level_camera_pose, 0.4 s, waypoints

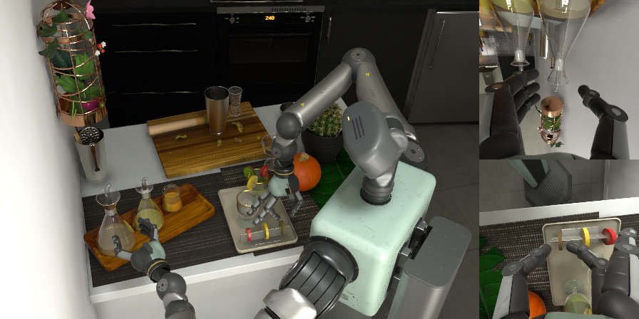R 156 1298 1219, 5 98 -20, -97 0 -24, 23, tips 0 -22 144, 23 96 135, 0 19 147, -23 103 129. L -289 1232 1076, -57 5 82, -82 0 -57, 63, tips 0 41 145, 23 -40 146, 0 -39 146, -23 -39 146. Base. Camera 1403, 1 66 75, 100 -2 0
R539825555505598480403500476023t500500500i500500500m500500500r500500500 L428808519443505582418500443063t500500500i500500500m500500500r500500500 B500500500

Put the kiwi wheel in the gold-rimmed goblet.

R539834555505598480403500476023i500505496
